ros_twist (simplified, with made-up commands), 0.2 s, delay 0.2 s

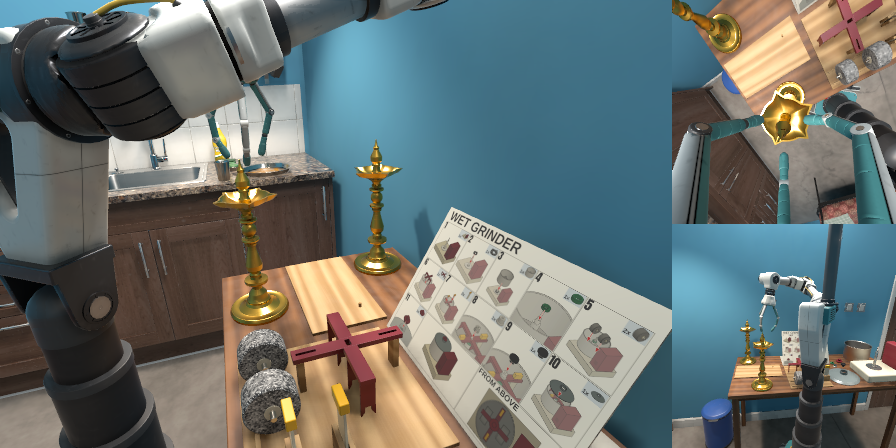R 361 -105 390, 8 10 -99, -92 38 -3, 69, tips 0 -41 199, 35 20 200, -35 20 200. Base. Camera -297 -559 509, 87 34 -35, 34 -94 -5

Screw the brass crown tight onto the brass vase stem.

twist: {linear: {x: -0.021, y: -0.109, z: 0.023}, angular: {x: 0.60, y: -0.42, z: 0.00}}
gripper: {position: 0.070}
thumb: {thumb_x: 0.000, thumb_y: 0.000, thumb_z: 0.000}
index: {index_x: 0.000, index_y: 0.000, index_z: 0.000}
middle: {middle_x: 0.000, middle_y: 0.000, middle_z: 0.000}
cmd_vel: {linear: {x: 0.000, y: 0.000}, angular: {z: 0.00}}
